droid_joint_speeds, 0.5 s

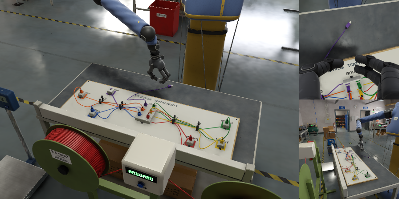R joints 63 65 -90 120 -66 -18 79, 541 -330 134, 2 15 -99, 48 86 14, 27, tips 0 -25 159, 15 24 160, -15 24 160. Torso joints 931. Base. Camera 1975 -197 1184, -76 -10 -64, -13 99 0

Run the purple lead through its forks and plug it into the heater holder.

[-0.29, 0.04, 0.04, -0.18, 0.29, 0.59, 0.24, 0.82, 0.000, 0.000, 0.000, 0.000, 0.000, 0.000, 0.000, 0.000, 0.000, 0.000, 0.000, 0.000, 0.000]
